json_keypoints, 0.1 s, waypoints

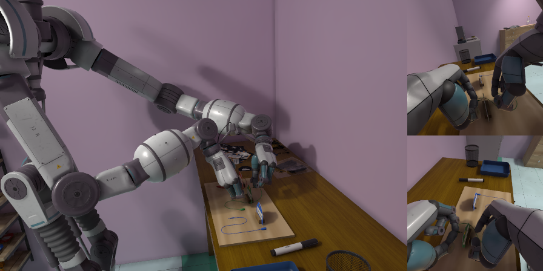R 663 -33 48, 40 35 -85, 9 -94 -34, 5, tips 24 40 133, 26 77 135, 9 54 92. L 721 -27 53, -30 -29 -91, -34 92 -18, 0, tips 25 -48 133, 28 -65 136, 9 -55 80. Base. Camera 622 -949 535, -8 96 -28, 99 6 -8
{"right": {"points": [614.6, -74.7, 149.5, 661.6, -21.6, 51.9, 663.8, -44.8, 43.5], "thumb": [24.3, 40.3, 133.1], "index": [26.3, 76.7, 135.1], "middle": [8.8, 54.1, 92.4]}, "left": {"points": [757.1, 8.3, 161.6, 717.4, -17.6, 50.9, 724.3, -36.0, 54.5], "thumb": [24.6, -47.9, 133.1], "index": [28.1, -64.5, 135.8], "middle": [8.8, -55.2, 80.5]}, "base": [0.0, 0.0, 0.000]}

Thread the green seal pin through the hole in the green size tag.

{"right": {"points": [624.4, -73.9, 150.8, 670.8, -20.8, 53.0, 673.1, -43.0, 44.9], "thumb": [23.5, 40.6, 133.2], "index": [25.9, 76.7, 135.0], "middle": [8.8, 54.1, 92.5]}, "left": {"points": [756.8, 7.2, 161.7, 717.2, -18.7, 51.0, 724.0, -37.1, 54.6], "thumb": [24.6, -51.9, 131.0], "index": [28.7, -60.8, 132.7], "middle": [8.9, -55.2, 80.6]}, "base": [-0.1, -0.2, 0.000]}
